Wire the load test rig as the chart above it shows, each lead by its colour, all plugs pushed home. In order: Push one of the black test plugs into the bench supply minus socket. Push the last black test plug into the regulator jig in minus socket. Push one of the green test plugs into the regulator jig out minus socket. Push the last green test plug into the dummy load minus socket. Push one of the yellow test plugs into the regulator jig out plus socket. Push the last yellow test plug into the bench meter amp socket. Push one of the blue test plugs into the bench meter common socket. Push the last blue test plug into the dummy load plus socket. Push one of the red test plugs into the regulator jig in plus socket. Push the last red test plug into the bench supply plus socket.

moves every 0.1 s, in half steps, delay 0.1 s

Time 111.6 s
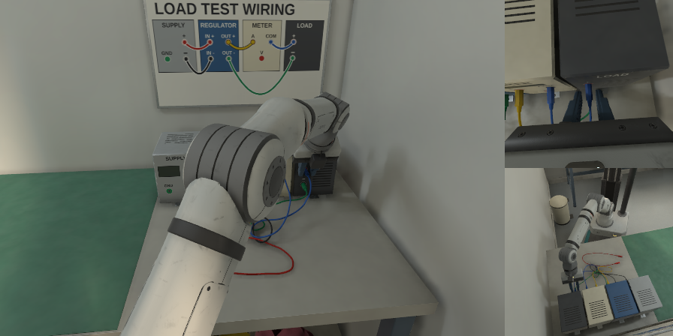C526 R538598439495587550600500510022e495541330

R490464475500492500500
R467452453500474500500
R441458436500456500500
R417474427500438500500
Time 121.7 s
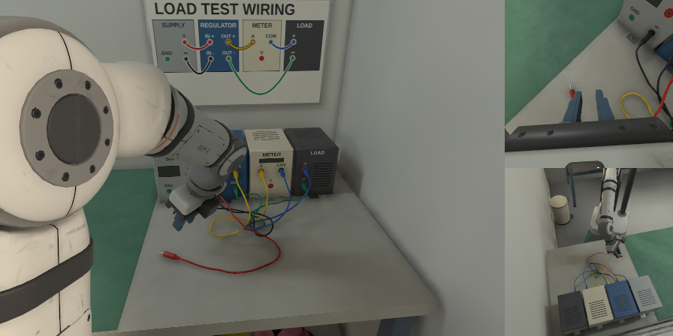C526 R462603387458586528554500584022e466513290

R484530457498474499500
R491518479498486499500
R497508492
hold
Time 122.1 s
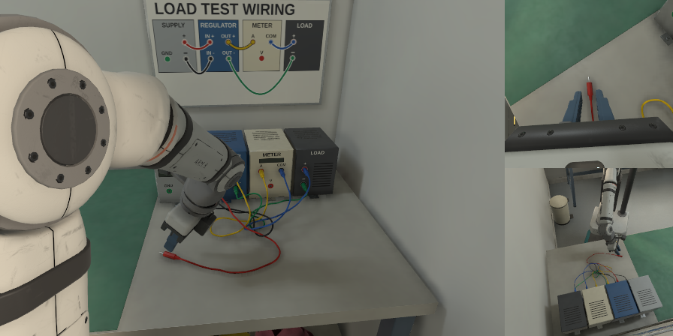C526 R459608380454587520540500592022e465513289

hold
hold
R496514505500498500500
R492528510
R487542510500496500500
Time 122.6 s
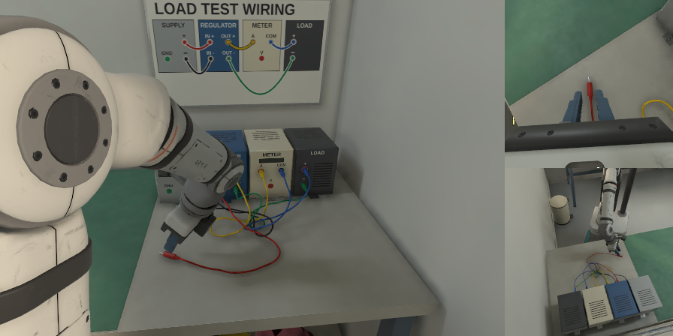C526 R459610380454587519539500592022e465513290

R489544506
R490538503
R495526502
R498514499
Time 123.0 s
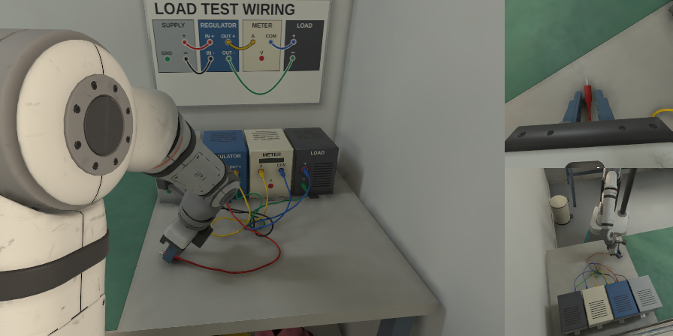C526 R457618382454587519538500593022e466515296

hold
R500506500500500500478
hold
hold
hold
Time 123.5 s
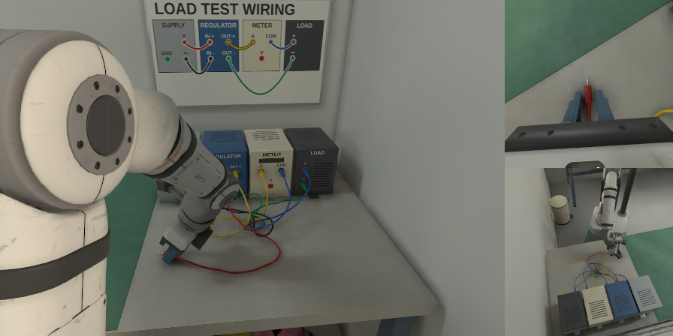C526 R457618382454586519538500593018e466515296

hold
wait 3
R500486506500504500500
R501464515500510500500
R503440542500530500500
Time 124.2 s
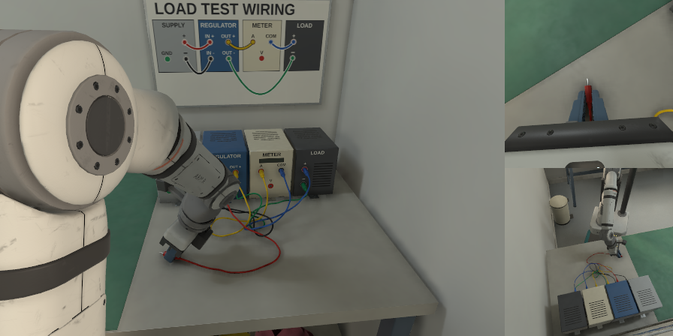C526 R457618382454587519538500592010e466515296

R504432566500552500500
R507440588500570500500
R508452595500578500500
R508464602502580501500
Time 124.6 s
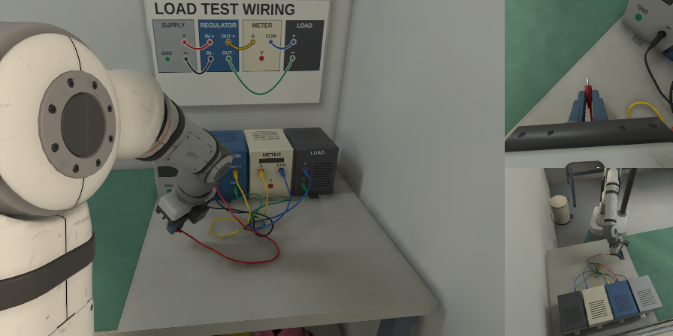C526 R457606393462587532565500576010e464514293

R506470601502578501500
R506476597502570501500
R505482588502560501500
R502488572502544501500
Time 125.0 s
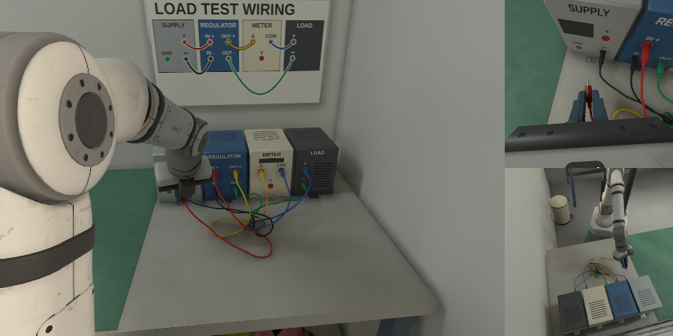C526 R459599413483587547594500533010e462516300

R501492552500530500500
R500498528500516500500
R500500511
hold
